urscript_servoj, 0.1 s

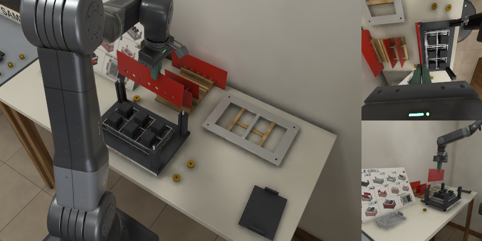R joints -22 26 86 4 67 -70, 510 127 253, 0 7 -100, -100 -1 0, 3. Torso joints 533. Base. Camera -95 -343 984, 53 33 -78, 55 -84 2
servoj([-0.3801, 0.4540, 1.4966, 0.0761, 1.1638, -1.2250])
rq_move(248)
set_torso([0.533])
set_base([0.000, 0.000, 0.0000])

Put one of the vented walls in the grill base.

servoj([-0.3780, 0.4555, 1.5005, 0.0800, 1.1570, -1.2292])
rq_move(255)
